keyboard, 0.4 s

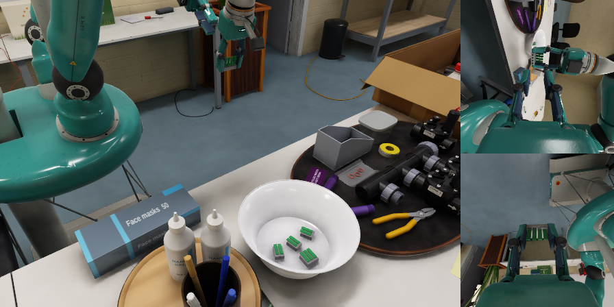R -3 306 775, -16 95 28, -86 0 -50, 37. L -53 240 880, 44 49 -75, 24 -87 -43, 26. Camera 1295, 0 61 79, 100 0 0

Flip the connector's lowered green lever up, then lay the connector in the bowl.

R> d16 f10 s88 k4 q1 l3 x10 L> a16 r18 w28 z33
